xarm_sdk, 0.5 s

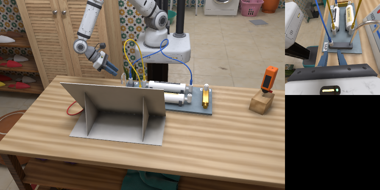R 413 -196 921, -8 72 -69, 100 5 -7, 30. Base. Camera 1548 103 1597, -80 -11 -58, -11 99 -3
arm.set_servo_cartesian([413.2, -196.2, 921.0, -173.9, -45.9, 88.3])
arm.set_gripper_position(235)
base.move(0.0, 0.0, 0.0)

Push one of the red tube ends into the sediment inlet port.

arm.set_servo_cartesian([419.1, -239.0, 930.1, -157.2, -32.8, 64.3])
